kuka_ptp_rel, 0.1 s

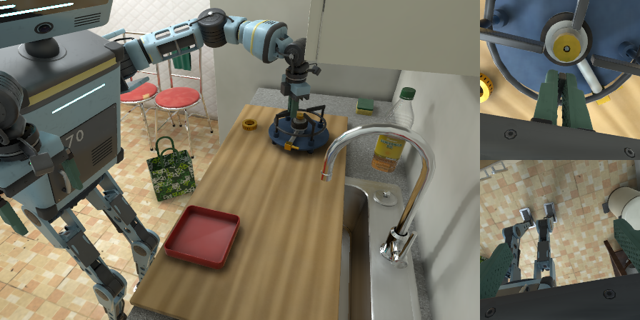R joints 5 133 31 127 132 -76 48, 334 -274 266, 0 0 -100, 0 -100 0, 110. L joints 129 44 -123 62 -69 83 -124, 586 431 141, -1 1 -100, 69 -72 -2, 7. Torso joints 472. Base. Camera 819 -488 669, -34 71 -62, 91 41 -2

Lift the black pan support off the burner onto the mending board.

R: PTP_REL {A1 -0.36, A2 -0.02, A3 -0.17, A4 0.10, A5 -0.20, A6 0.25, A7 0.01}
L: PTP_REL {A1 0.80, A2 -0.41, A3 -1.36, A4 -0.14, A5 1.07, A6 -0.07, A7 -0.26}
L: GRIP(0.0)
SET_torso({t1 1.4})
